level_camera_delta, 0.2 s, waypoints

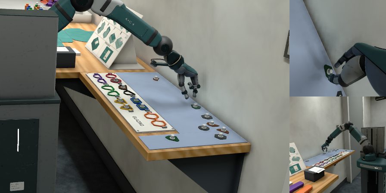R 249 604 1811, 25 94 -25, 80 -6 59, 12, tips 15 28 124, 15 66 125, 6 44 74. Base. Camera 653, 4 33 94, 99 -11 0

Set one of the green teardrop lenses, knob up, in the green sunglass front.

R500500499500500500499t500500500i500500500m500500500 B479500500
